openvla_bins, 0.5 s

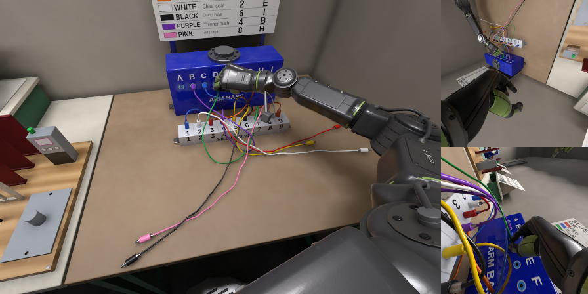R -6 -199 673, -48 -9 87, -85 -18 -49, 0, tips 16 41 125, 18 56 126, 6 45 63, -10 42 56, -22 42 51. L -417 -286 278, -37 -15 92, -84 -37 -40, 14, tips 15 -26 124, 15 -68 126, 6 -43 74, -10 -40 66, -21 -39 60. Base. Head -26 49. Camera 505, 0 -66 -75

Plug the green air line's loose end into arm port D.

128 126 130 128 128 128 0 127 102 135 125 151 135 128 126 136 128 128 131 128 126 133 128 128 128 128 128 128 37 128 128 128 128 128 128 128 128 128 128 128 128 128 128 128 128 128 128 128 128
